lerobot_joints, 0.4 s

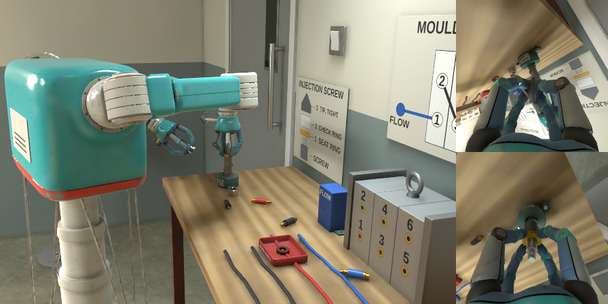R joints 90 17 -79 66 91 -83 80, 500 6 113, 1 0 -100, 97 -23 1, 25, tips 0 -19 122, 19 0 122, 0 19 122, -19 0 121. L joints 30 54 -43 134 -142 52 136, 416 117 118, 54 -62 -57, 60 76 -26, 15, tips 0 14 120, 14 0 120, 0 -15 121, -14 0 121. Torso joints 452. Base. Camera -332 -1177 520, 55 79 -27, 82 -57 0
{"right_j1.pos": 90.2, "right_j2.pos": 16.6, "right_j3.pos": -79.4, "right_j4.pos": 66.1, "right_j5.pos": 90.9, "right_j6.pos": -83.4, "right_j7.pos": 80.3, "right_grip.pos": 20, "right_thumb_x.pos": 0.0, "right_thumb_y.pos": -19.4, "right_thumb_z.pos": 121.6, "right_index_x.pos": 19.3, "right_index_y.pos": 0.0, "right_index_z.pos": 121.6, "right_middle_x.pos": 0.0, "right_middle_y.pos": 18.7, "right_middle_z.pos": 121.5, "right_ring_x.pos": -18.8, "right_ring_y.pos": 0.0, "right_ring_z.pos": 121.3, "left_j1.pos": 29.6, "left_j2.pos": 53.7, "left_j3.pos": -43.4, "left_j4.pos": 133.9, "left_j5.pos": -142.4, "left_j6.pos": 51.5, "left_j7.pos": 135.5, "left_grip.pos": 12, "left_thumb_x.pos": 0.0, "left_thumb_y.pos": 13.8, "left_thumb_z.pos": 120.4, "left_index_x.pos": 13.9, "left_index_y.pos": 0.0, "left_index_z.pos": 120.1, "left_middle_x.pos": 0.0, "left_middle_y.pos": -14.5, "left_middle_z.pos": 120.6, "left_ring_x.pos": -14.3, "left_ring_y.pos": 0.0, "left_ring_z.pos": 120.6, "t1.pos": 452.1, "forward.pos": 0.0, "left.pos": 0.0, "turn_left.pos": 0.0}

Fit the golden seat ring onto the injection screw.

{"right_j1.pos": 89.8, "right_j2.pos": 16.7, "right_j3.pos": -79.5, "right_j4.pos": 66.2, "right_j5.pos": 90.6, "right_j6.pos": -83.1, "right_j7.pos": 80.4, "right_grip.pos": 24, "right_thumb_x.pos": 0.0, "right_thumb_y.pos": -22.5, "right_thumb_z.pos": 121.7, "right_index_x.pos": 22.4, "right_index_y.pos": 0.0, "right_index_z.pos": 121.8, "right_middle_x.pos": 0.0, "right_middle_y.pos": 21.9, "right_middle_z.pos": 121.7, "right_ring_x.pos": -21.9, "right_ring_y.pos": 0.0, "right_ring_z.pos": 121.5, "left_j1.pos": 29.7, "left_j2.pos": 53.6, "left_j3.pos": -43.4, "left_j4.pos": 133.9, "left_j5.pos": -142.4, "left_j6.pos": 51.5, "left_j7.pos": 135.5, "left_grip.pos": 0, "left_thumb_x.pos": 0.0, "left_thumb_y.pos": -1.0, "left_thumb_z.pos": 111.4, "left_index_x.pos": -5.1, "left_index_y.pos": 7.0, "left_index_z.pos": 108.1, "left_middle_x.pos": 2.0, "left_middle_y.pos": 2.6, "left_middle_z.pos": 111.3, "left_ring_x.pos": 4.7, "left_ring_y.pos": 7.0, "left_ring_z.pos": 108.6, "t1.pos": 452.1, "forward.pos": 0.0, "left.pos": 0.0, "turn_left.pos": 0.0}
